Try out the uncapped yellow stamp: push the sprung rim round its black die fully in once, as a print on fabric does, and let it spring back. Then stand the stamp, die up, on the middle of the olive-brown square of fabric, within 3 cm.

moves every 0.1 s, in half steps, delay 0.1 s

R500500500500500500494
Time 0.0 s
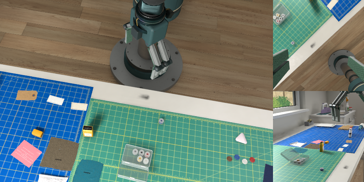C559 R522708409500600500440500580164e542540534

R494502494495496502500
R484506484486492501481
R470512472474484501500
R456518459461476504464
R445522451454472509500
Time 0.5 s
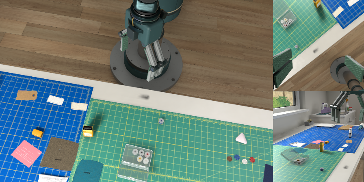C559 R517710405500599486433510574140e541540535

R437526444449468513477
R431530439448462519500
R428532437450462525469
R427534434454462529500
R424538435460462535467
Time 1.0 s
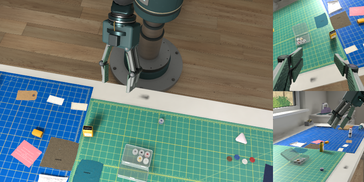C559 R500719388499583444411524538087e533542530

R424542435467460539500
R426546436475460541500
R434546442484464541500
R446542454490470538500
R459536463495476534500
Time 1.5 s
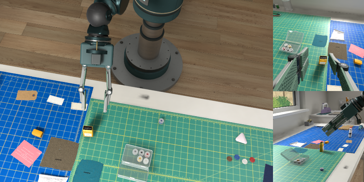C559 R480731371498565424400494498062e517556506

R467530473499480527500
R477522480500486521500
R484516487501490514500
R492508493502494508500
hold
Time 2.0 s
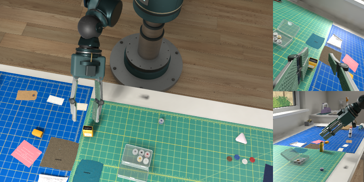C559 R473737365497563423405474482062e510564497

R500500500
hold
hold
R502502485
R503504465
R504510461
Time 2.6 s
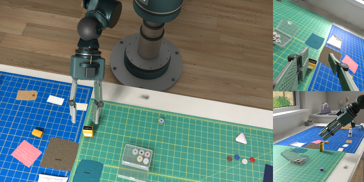C559 R473738363497564423405474482062e510565496

R504516472
R502518485
R500516496
R499512502
R499510502
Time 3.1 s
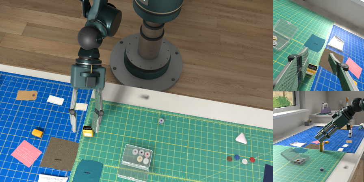C559 R474742357497564423405474482063e509569491

R500510500
R500512500
R498510499
R498508499
hold
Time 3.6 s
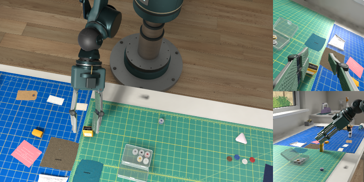C559 R474744357497563423405474482062e509571489

hold
R497504498
R497500498
R498494499
R500488500
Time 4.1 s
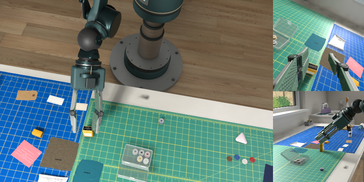C559 R473743357497564423405474482062e509571490

R500486500499502502500
R500486500497506496500
R501486503499510490500
R503490506499514481500
R508498511499518477500
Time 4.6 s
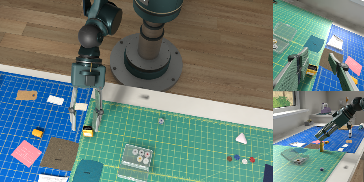C559 R474740358496564423403479487062e510568492

R507514513499520477500
R506532510498518478500
R502548505498514483500
R503554504500508488500
R501552503
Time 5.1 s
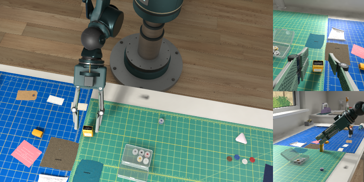C559 R475747360496562422400499504062e509571489

R500546500
R500536500
R500526500
R499512502
R502504501503500499500
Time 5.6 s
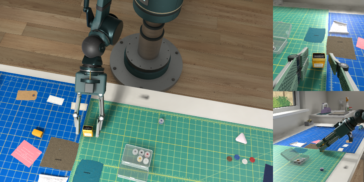C559 R475757360497562422400500504063e505580481

R500500500
hold
hold
hold
R500500500500500500467
hold
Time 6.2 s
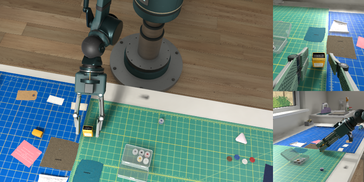C559 R475758361497563423400500504062e505580481

hold
hold
hold
hold
R500494500
R500482500500500500491
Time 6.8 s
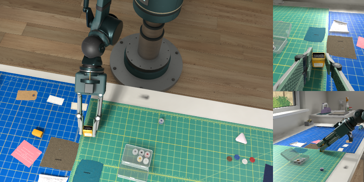C559 R475758361497563423400500504037e505580481

R495466497
R488450489
R486454488
hold
R498496499
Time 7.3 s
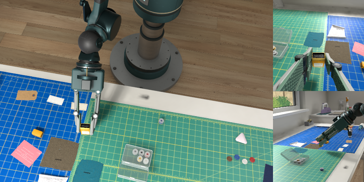C559 R473748359497565424400501504037e507573488

hold
hold
hold
hold
R484490487500502500500
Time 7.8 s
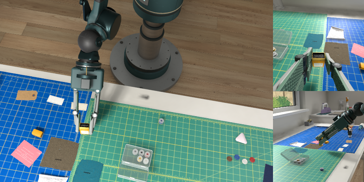C559 R473747359497563423400500504037e507573487

R467478473500504500500
R450480458500504500500
R438488447499504502500
R434504442497506501500
R436516446497506501500
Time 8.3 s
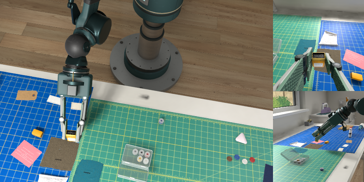C559 R461744348495565424400501507037e505574488

R452536459496506503500
R469548473
R484546487
R495536497
R502524501
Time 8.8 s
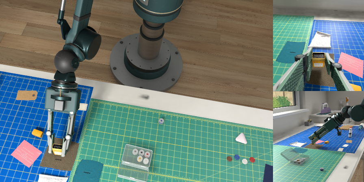C559 R451754340492563422400500510037e498585479

R500514500
R500508500
R500506500
hold
hold
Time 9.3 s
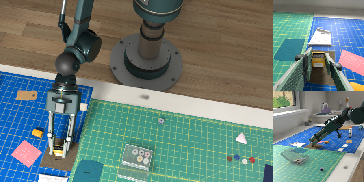C559 R451757340492563423400500510037e497588477

hold
R500500500500502500532
hold
hold
hold
hold
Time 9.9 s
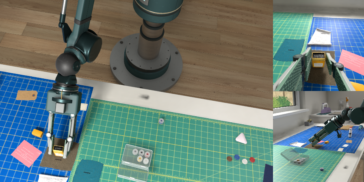C559 R451757340492563423401500511053e497588477

hold
R500492500
R501476503
R501456510
R502436517
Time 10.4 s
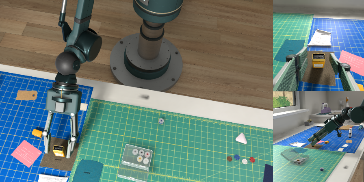C559 R451755340492563423401500511069e498586478

R502424524
R503422527
R503432527
R502444524
R500464516
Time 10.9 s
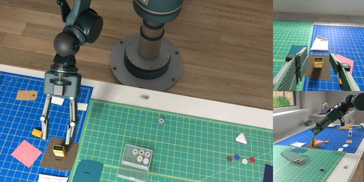C559 R452736347492564424401500511069e503571491

hold
R498498499
hold
R499500502
hold
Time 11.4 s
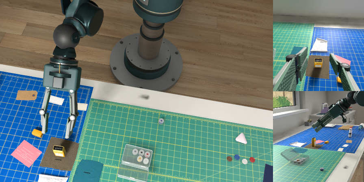C559 R452731349492563423401500511069e504568495

hold
hold
hold
hold
hold
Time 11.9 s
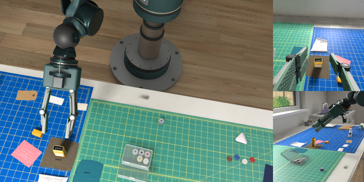C559 R452731349492563423401500511069e504568495

hold
hold
hold
hold
hold
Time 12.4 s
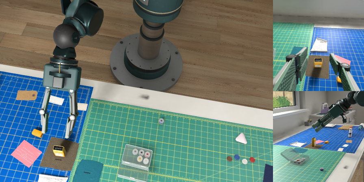C559 R452731349492563423401500511069e504568495

done
